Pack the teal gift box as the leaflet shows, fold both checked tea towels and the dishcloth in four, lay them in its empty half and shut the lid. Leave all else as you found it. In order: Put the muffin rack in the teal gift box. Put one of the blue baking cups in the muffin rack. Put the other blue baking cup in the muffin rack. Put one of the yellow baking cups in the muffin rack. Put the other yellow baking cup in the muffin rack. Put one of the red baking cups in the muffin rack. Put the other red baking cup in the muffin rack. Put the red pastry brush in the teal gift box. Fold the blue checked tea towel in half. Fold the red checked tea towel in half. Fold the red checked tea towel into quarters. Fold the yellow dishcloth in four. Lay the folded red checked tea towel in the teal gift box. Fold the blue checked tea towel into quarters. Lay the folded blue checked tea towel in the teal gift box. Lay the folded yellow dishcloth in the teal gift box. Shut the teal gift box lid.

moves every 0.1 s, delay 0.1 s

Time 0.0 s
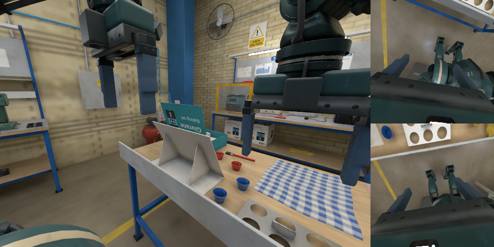C513 R538533299500600500577500436110e569492232 L474513308499600500577501436110e414494281 E540513

hold
E492502
E471507
E441514
E409522
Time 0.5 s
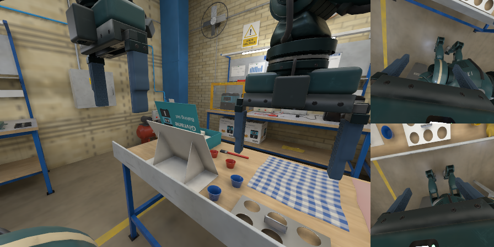C515 R531532303500600500583500444110e568491239 L465512305499600500583501444110e409493272 E534515

E381529
E361534
E351537
E351537
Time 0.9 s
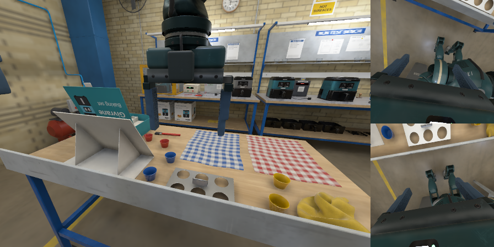C522 R486529307500600500600500497110e551488274 L429509275499600500600501497110e399490216 E502523

E362534
E383529
E412522
E447513
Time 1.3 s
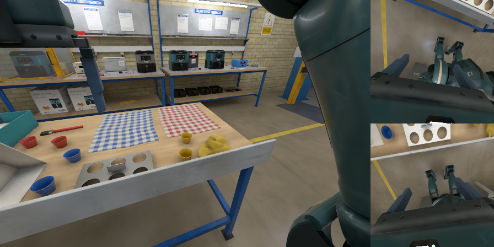C529 R449526291500600500589500546110e522485293 L415506235499600499589501546110e416487170 E473530

hold
hold
hold
hold
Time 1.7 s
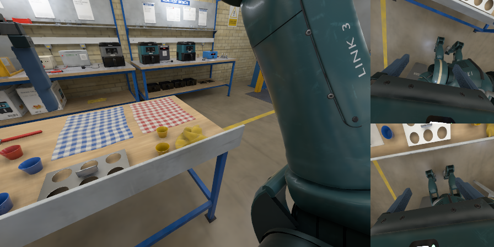C531 R441526284500600500582500557110e513484296 L415505224500600499582501557110e425486159 E466531

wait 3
B500499500
B500497500
B500494500
B500491500
B499488499
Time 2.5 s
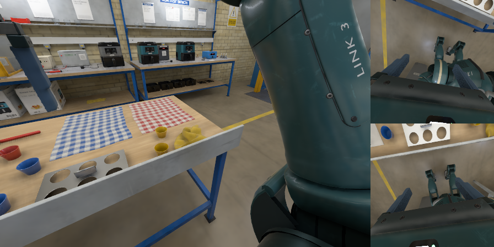C531 R441526284500600500582500557110e514484296 L415506224500600499582501557110e425486160 E466531

B499486499
B499483499
B499481500
B499479500
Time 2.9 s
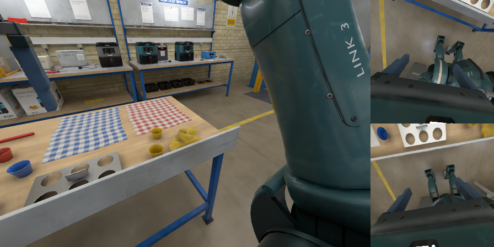C531 R441526284500600500582500557110e514484296 L415506224500600499582501557110e425486159 E466531

B499477499
B499474499
B499472499
B499471499
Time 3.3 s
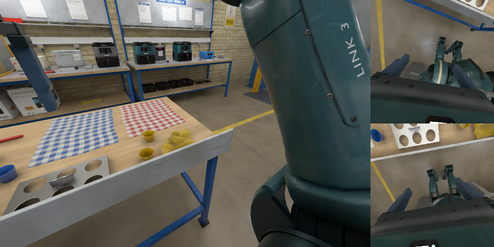C531 R441526284500600500582500557110e515484297 L415506224500600499582501557110e426486160 E466531

B499469499
B499468499
B499466498
B498465498
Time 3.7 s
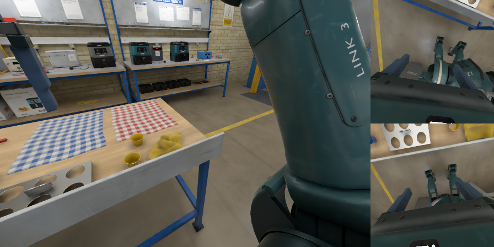C531 R441526284500600500582500557110e515484297 L415505224500600499582501557110e426486160 E466531

B498463499
B498462499
B499462499
B499461498
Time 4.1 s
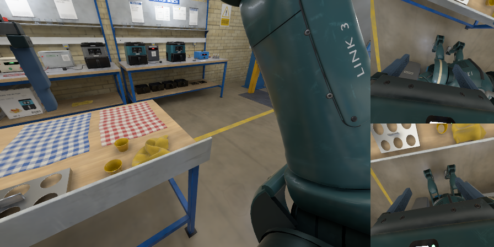C531 R441526284500600500582500557110e513484296 L415505224500600499582501557110e425486159 E466531

B498460498
B498460499
B498461499
B499461499
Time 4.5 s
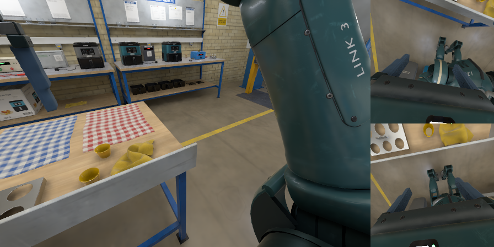C531 R441526284500600500582500557110e513484296 L415505224499600499582501557110e424486159 E466531

B499461498
B498461498
B498462499
B498462499
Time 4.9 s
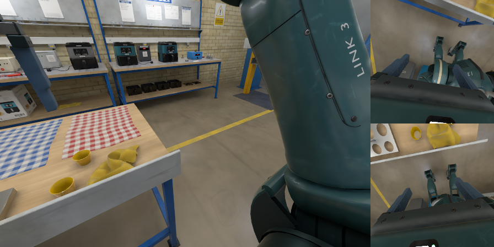C531 R441526284500600500582500557110e513484296 L415505224500600499582501557110e425486159 E466532

B499463499
B499465498
B499466499
B498467499
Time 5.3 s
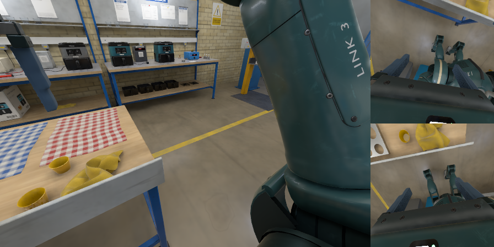C531 R441526284500600500582500557110e515484297 L415505224499600499582501557110e426486160 E466532

B498469499
B499471499
B499473499
B499475499
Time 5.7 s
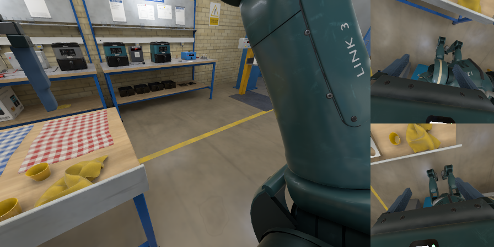C531 R441526284500600500582500557110e513484296 L415505224499600499582501557110e425486159 E466531

B499477499
B499479499
B499482499
B499484499
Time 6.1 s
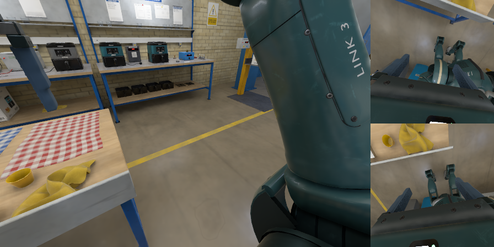C531 R441526284500600500582500557110e514484296 L415505224499600499582501557110e425486160 E466531

B500486500
B500489500
B500492500
B500494500
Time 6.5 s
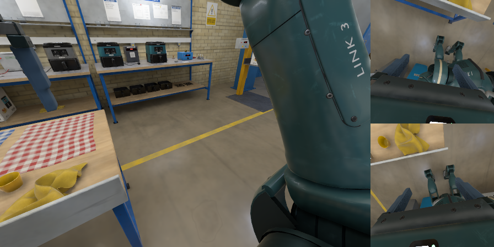C531 R441526284500600500582500557110e513484296 L415505224499600499582501557110e424486159 E466531

hold
hold
B499499499
hold
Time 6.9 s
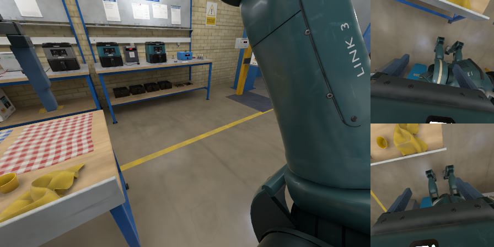C531 R441526284500600500582500557110e513484296 L415505224499600499582501557110e425486159 E466532

B500497500
B500496500
B500495500
B500495500
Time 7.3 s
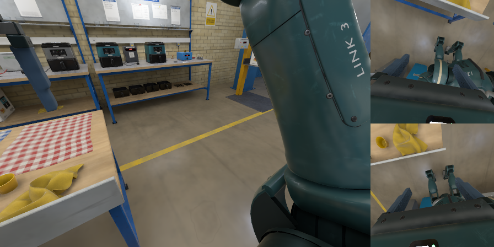C531 R441526284500600500582500557110e514484296 L415506224500600499582501557110e425486159 E466531

B500494500
B500493500
B500492500
B499492500
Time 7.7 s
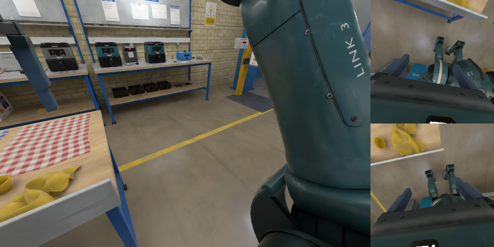C531 R441526284500600500582500557110e514484296 L415505224500600499582501557110e425486159 E466531

B499491499
B500491499
B500490500
B500490500
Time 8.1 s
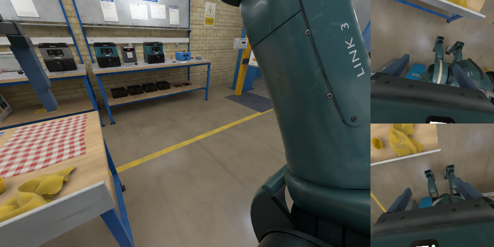C531 R441526284500600500582500557110e514484296 L415505224499600499582501557110e425486159 E466531

B499490500
B499490499
B500489499
B500489500
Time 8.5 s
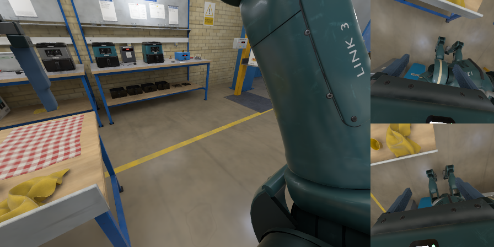C531 R441526284500600500582500557110e514484296 L415505224500600499582501557110e425486160 E466531

B500489500
B499490500
B499490499
B499490499
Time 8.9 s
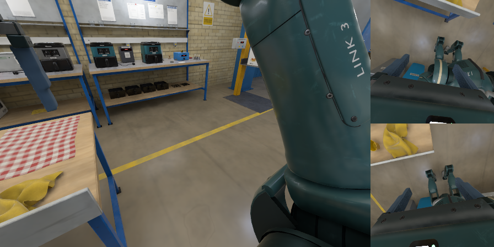C531 R441526284500600500582500557110e513484296 L415505224500600499582501557110e425486159 E466531

B500490500
B500491500
B500491500
B500492500
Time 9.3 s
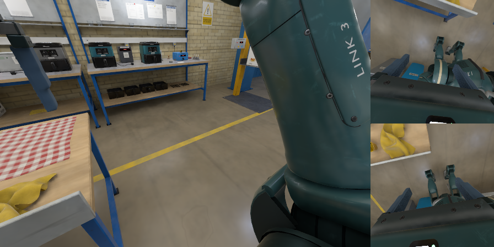C531 R441526284500600500582500557110e513484296 L415505224499600499582501557110e425486159 E466531

B500492500
B499493499
B499494499
B500495500
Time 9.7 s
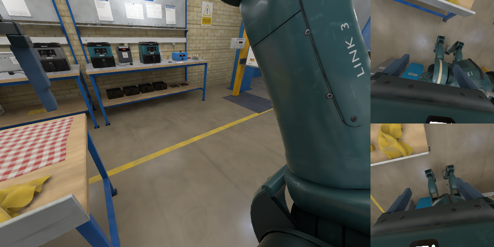C531 R441526284500600500582500557110e514484296 L415505224500600499582501557110e425486159 E466531

B500496500
B500497500
B500497500
hold
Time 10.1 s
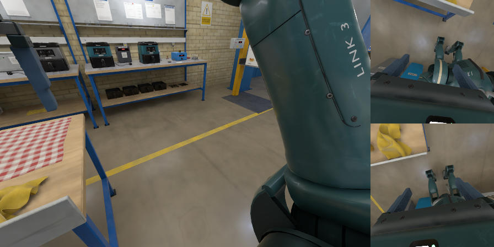C531 R441526284500600500582500557110e513484296 L415505224500600499582501557110e425486159 E466532

hold
hold
hold
hold
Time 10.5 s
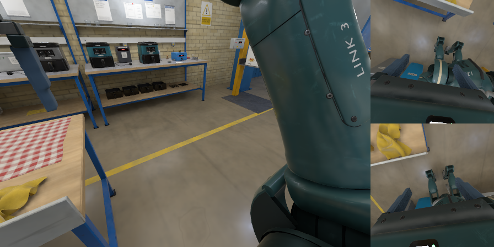C531 R441526284500600500582500557110e514484296 L415505224500600499582501557110e425486159 E466531

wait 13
E499500
E486506
E460518
E426533
E396546
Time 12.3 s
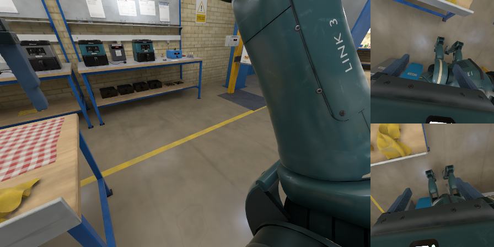C534 R436525278500600500576500565110e507483297 L415505216500600499576501565110e431485153 E460534

E379554
E379554
E395547
E426533
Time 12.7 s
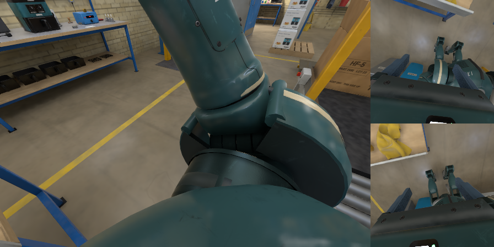C546 R419520242500600500536500593110e472478293 L431499178500600499536501593110e476480130 E432547

hold
hold
hold
hold
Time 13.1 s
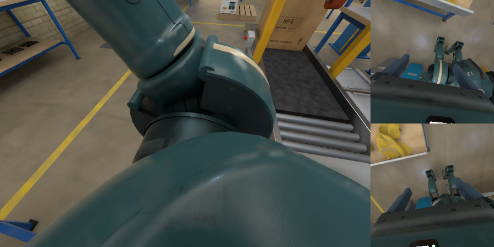C551 R418518227500600500517500599110e460476288 L442498167500600499517501599110e495478128 E421552

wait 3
E505499
E521495
E545490
E573484
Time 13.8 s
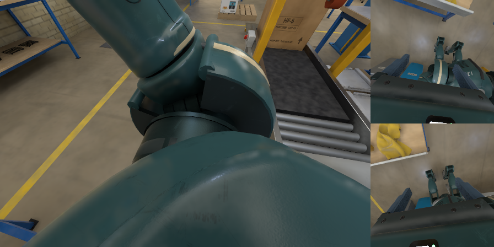C551 R418518229500600500519500598110e462477288 L441498168500600499519501598110e493478128 E422551

E600478
E624472
E644468
E659465
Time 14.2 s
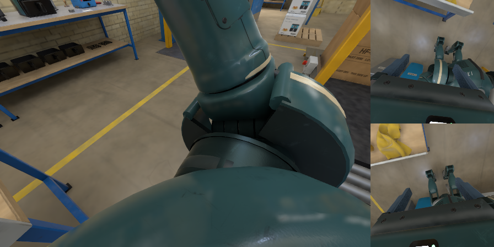C545 R426520264500600500561500579110e492479298 L419500199500600499561501579110e449481141 E448545

E668463
E671462
E668463
E659465
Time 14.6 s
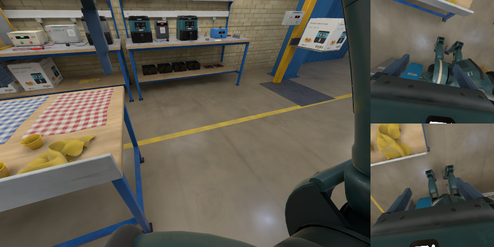C537 R462523300500600500596500528110e535482288 L418503252499600499596501528110e407484187 E485537

E645468
E625472
E601478
E573484
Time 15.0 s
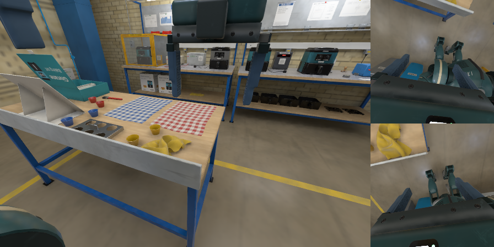C529 R514527307500600500593500463110e564485253 L450506296499600500593501463110e402487252 E522529

E543490
hold
hold
hold
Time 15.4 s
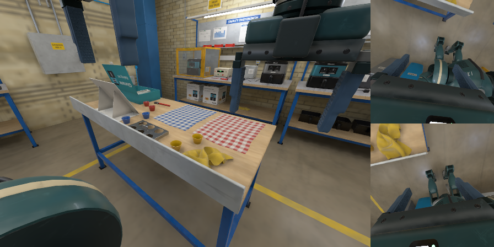C526 R534528300500600500580500441110e569487235 L469508306499600500580501441110e411489276 E537526

hold
hold
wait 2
B505496500
B513488500
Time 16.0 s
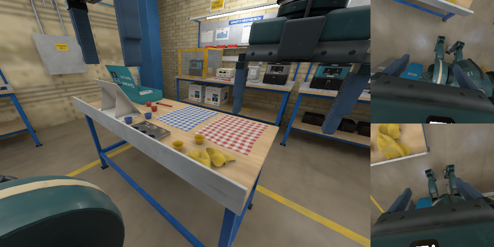C525 R535528300500600500580500440110e569487235 L470508306499600500580501440110e412489276 E537526

B522479500
B527474500
B529474500
B525477501
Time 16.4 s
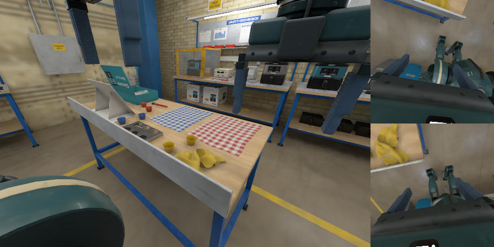C526 R535528300500600500580500440110e569487235 L470508306499600500580501440110e411489276 E537526

B517484501
B507493500
B501498499
B499496500
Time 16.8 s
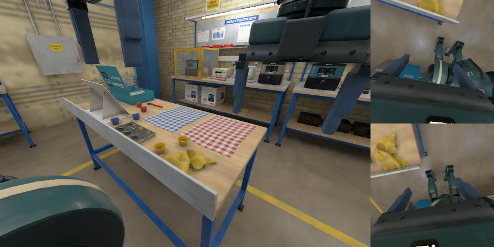C526 R535528300500600500580500440110e569487235 L470508306499600500580501440110e411489276 E537526

B500492500
B502488499
B502484499
B502481499
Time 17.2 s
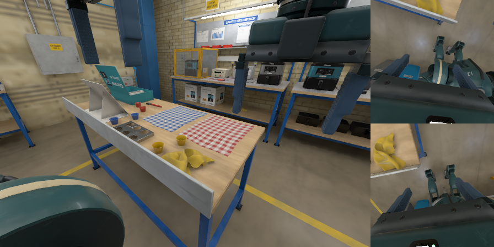C526 R535528300500600500580500440110e569487235 L470508306499600500580501440110e411489276 E537526

B503478499
B503475499
B503472499
B503470498
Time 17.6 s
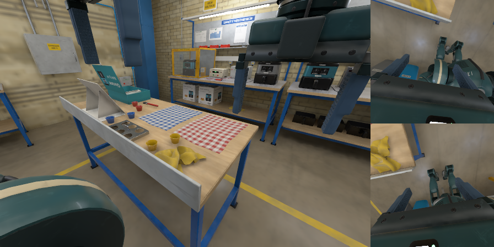C526 R534528300500600500580500440110e568487236 L470508306499600500580501440110e410489277 E537526

B504468498
B504466499
B504464499
B504463498
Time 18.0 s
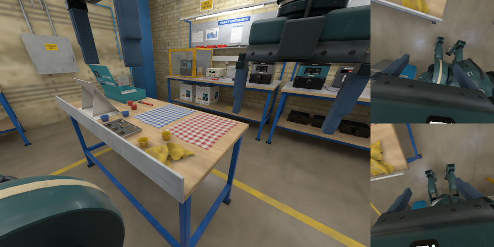C526 R535528300500600500580500440110e567487236 L470508306499600500580501440110e410489277 E537526

B504463498
B504462498
B504461498
B504462498
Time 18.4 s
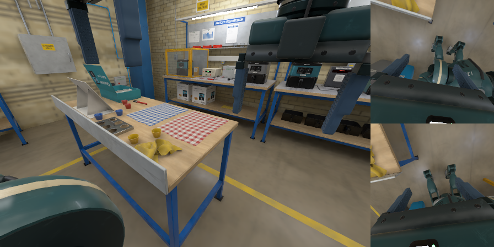C526 R535528300500600500580500440110e567487236 L470508306499600500580501440110e409489277 E537526

B504462498
B504463498
B504464498
B504466498
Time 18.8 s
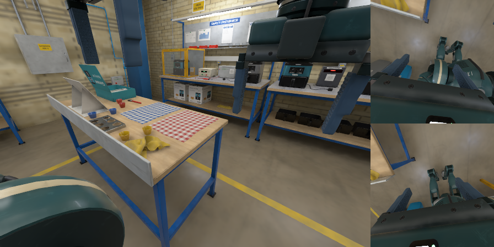C525 R534528300500600500580500440110e569487235 L470508306499600500580501440110e411489276 E537526

B504467499
B504470499
B503472499
B503475498
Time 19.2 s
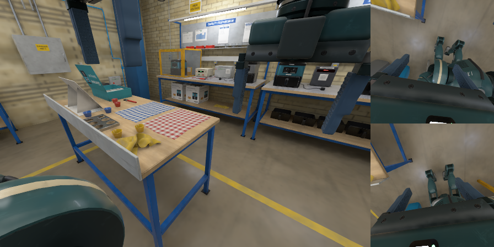C525 R534528300500600500580500440110e567487236 L470508306499600500580501440110e410489277 E537526

B502477499
B502480499
B502484499
B502487499
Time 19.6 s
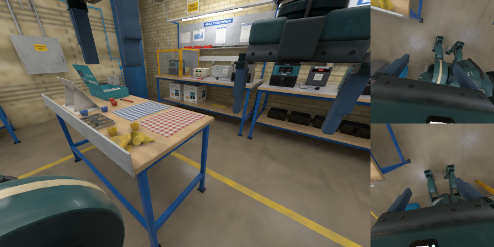C525 R534528300500600500580500440110e568487235 L470508306499600500580501440110e410489277 E537526

B501491500
B500494500
hold
B502500500
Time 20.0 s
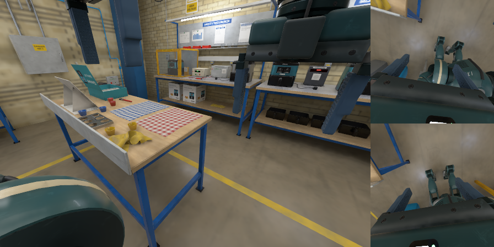C526 R535528300500600500580500440110e569487235 L470508306499600500580501440110e411489276 E537526

B507500500
B511500500
B516500500
B520500500
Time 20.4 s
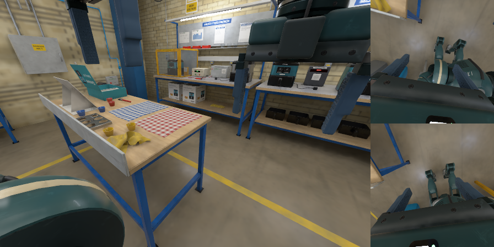C526 R534528300500600500580500440110e568487234 L470508306499600500580501440110e411489275 E537526

B525500500
B529500500
B532500500
B536500500
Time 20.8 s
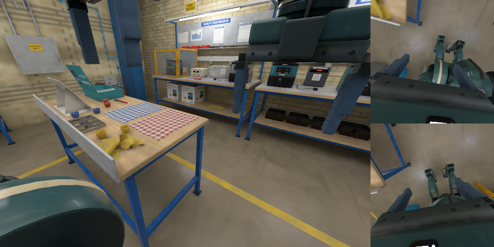C526 R535528300500600500580500440110e569487235 L470508306499600500580501440110e411489276 E537526

B541500501
B545500501
B548500500
B551500500
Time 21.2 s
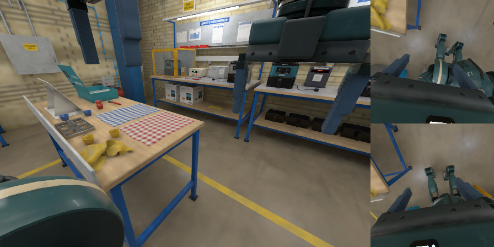C526 R535528300500600500580500440110e567487233 L470508306499600500580501440110e410489274 E537526

B554500500
B557500501
B560500501
B563500500
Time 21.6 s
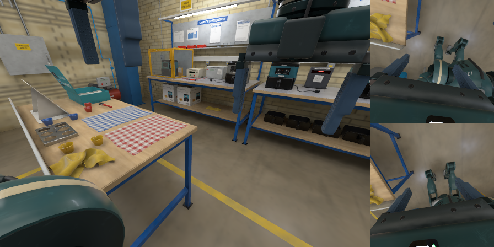C526 R535528300500600500580500440110e567487232 L470508306499600500580501440110e409489273 E537526

B566500500
B567500501
B569500501
B570500500
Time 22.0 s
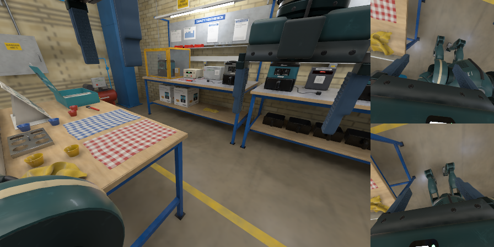C526 R535528300500600500580500440110e567487232 L470508306499600500580501440110e409489273 E537526

B572500500
B574500501
B574500501
B574500500
